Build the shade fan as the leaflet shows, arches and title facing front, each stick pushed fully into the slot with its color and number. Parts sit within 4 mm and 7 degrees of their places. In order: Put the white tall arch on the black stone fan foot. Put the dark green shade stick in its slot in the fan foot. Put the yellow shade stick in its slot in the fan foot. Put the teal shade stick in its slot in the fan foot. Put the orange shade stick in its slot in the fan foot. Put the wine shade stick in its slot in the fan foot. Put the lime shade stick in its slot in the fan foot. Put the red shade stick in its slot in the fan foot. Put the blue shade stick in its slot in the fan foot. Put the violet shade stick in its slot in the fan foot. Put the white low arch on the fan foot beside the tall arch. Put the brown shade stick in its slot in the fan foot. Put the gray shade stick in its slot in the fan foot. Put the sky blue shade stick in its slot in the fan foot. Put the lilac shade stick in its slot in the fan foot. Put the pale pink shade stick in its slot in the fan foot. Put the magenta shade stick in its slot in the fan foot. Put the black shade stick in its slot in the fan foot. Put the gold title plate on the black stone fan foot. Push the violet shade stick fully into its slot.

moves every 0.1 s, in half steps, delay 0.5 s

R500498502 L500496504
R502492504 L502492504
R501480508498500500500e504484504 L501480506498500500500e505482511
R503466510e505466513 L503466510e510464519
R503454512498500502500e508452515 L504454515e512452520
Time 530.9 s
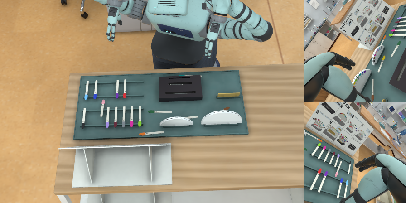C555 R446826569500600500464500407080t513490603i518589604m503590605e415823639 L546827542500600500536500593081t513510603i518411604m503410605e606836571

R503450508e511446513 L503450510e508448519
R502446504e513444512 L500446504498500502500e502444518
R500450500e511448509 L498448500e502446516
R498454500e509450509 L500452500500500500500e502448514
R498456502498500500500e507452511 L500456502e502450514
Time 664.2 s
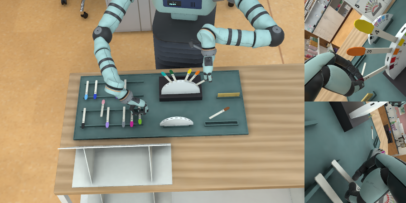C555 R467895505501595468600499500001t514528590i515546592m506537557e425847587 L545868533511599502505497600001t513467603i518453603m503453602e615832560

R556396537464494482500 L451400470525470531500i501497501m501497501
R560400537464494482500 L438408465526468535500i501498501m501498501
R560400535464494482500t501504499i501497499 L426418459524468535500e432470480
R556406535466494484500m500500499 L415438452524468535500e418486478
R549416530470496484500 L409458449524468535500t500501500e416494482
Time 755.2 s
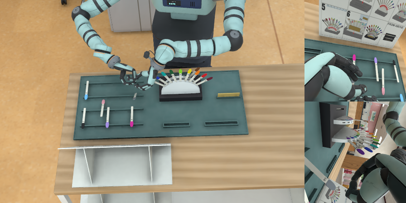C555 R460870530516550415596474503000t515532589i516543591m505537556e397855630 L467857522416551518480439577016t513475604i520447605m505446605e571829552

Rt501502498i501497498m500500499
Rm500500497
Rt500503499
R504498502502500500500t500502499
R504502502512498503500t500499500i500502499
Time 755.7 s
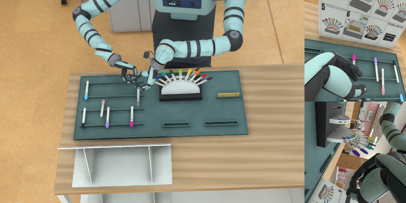C555 R460869530517548414596473504000t514533591i516543592m505536563e397856631 L466857523416551518480439577016t513475604i520447605m505446605e571829552

R506506501522498505500t500493501i499508500m500500502
R508512501534498506500t500490501i499512500m500500503
R508518501543496509500i498511501
R510522501547496512500t500495500
R510522501551496512500
R510522501553494510500
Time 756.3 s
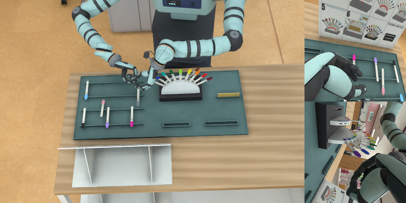C555 R461872531517559421597474502000t515530590i516547591m505536561e396853628 L466857523416551518480439577016t513475604i520447605m505446605e571829552

R512524501553494510500
R510524499553496512500
R510524497553496512500
R510526497551494512500
R508526499549494512500
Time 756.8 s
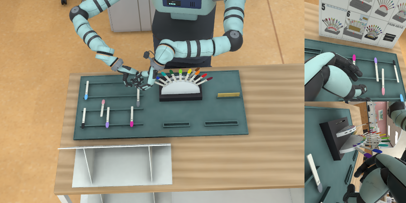C555 R463880532513590458599485497010t515524591i515556592m505536563e399842614 L466857523416551518480439577016t513475604i520447605m505446605e571829552

R506522499543496509500
R504520498533498508500
R504520500521498507500
R502520502510500503500
R502510502502500502500
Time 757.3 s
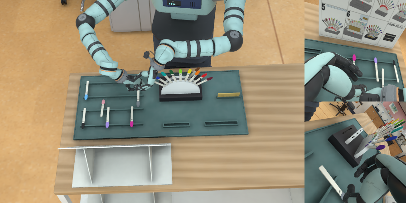C555 R464888532504600502600496497010t515524591i515556592m505536563e411839596 L466857522416551518480439577016t513475604i520447605m505446605e571829552

hold
hold
R504508502500500500500 L516484500
R504518500 L530468498
R504518500 L543456495
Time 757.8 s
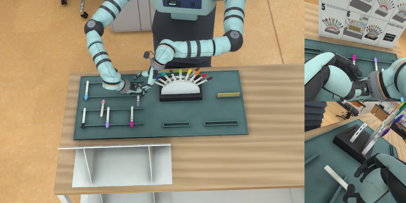C555 R465893532500598520600500498010t515524591i515556592m505536563e419840589 L466857523416551518480439577016t513475604i520447605m505446605e571829552

R504516502 L549450494
R504514502 L543456495
R502512502 L530466498
L516482500
hold
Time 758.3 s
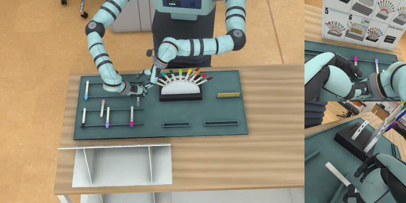C555 R465897532500598520600500498010t515524591i515556592m505536563e420842589 L472851521416550518480439577016t513475604i520447605m505446605e576826551

hold
hold
L502496502
L504496502
L504496502
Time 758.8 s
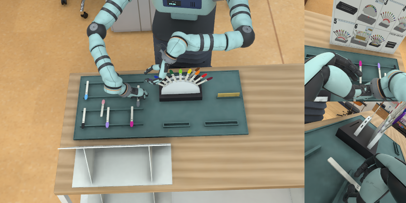C555 R465900532500598520600500498010t515524591i515556592m505536563e421844589 L479845520416551518480439577016t513475604i520447605m505446605e582822551

L504496502
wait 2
Rt500503500i500497500
R502498504t500505500i501495500
Ri501494500
Ri501494500
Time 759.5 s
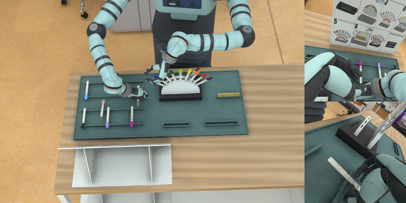C555 R465900532500598520600500498009t515524591i514555592m505536563e421844589 L479845520416551518480439577016t513475604i520447605m505446605e582822551

Ri500494500
Ri500494500
Rt500497499i500499499
Rt500500498i500498497m500500498
Rt500501498m500500497
Rt500503499i500497499
Rm500500497
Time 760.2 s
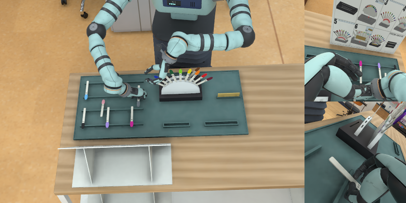C555 R465900532500598520600500498001t515528591i515547593m505536563e420844589 L479845520416551518480439577016t513475604i520447605m505446605e582822551

Rm500500497
Ri500497499
Rt501503500m500500498
Rm500500498
hold
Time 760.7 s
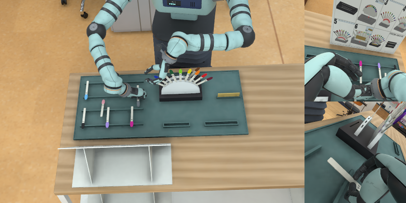C555 R465900532500598520600500498001t514527590i516546591m506537559e420844589 L479845520416551518480439577016t513475604i520447605m505446605e582822551

hold
R502490502e503492494
R502482504e500488496
R502478504498500498500t500504498i500497499e498490498
R502476504496500498500
